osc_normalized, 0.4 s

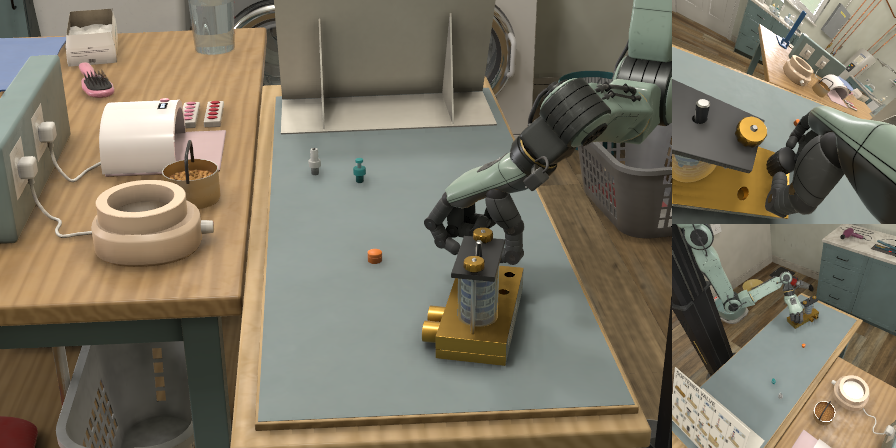R 474 182 70, 1 0 -100, 66 -75 0, 27, tips 22 24 128, 22 88 130, 8 52 89, -14 49 79. Base. Camera 1059 1447 808, -26 -86 -44, -95 31 -3

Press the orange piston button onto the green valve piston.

[0.022, -0.051, 0.205, 0.001, -0.002, 0.014, 0.41, -0.014, -0.029, 0.039, -0.011, 0.029, 0.038, 0.000, 0.000, 0.000, 0.000, 0.000, 0.000, 0.000, 0.000, 0.000]
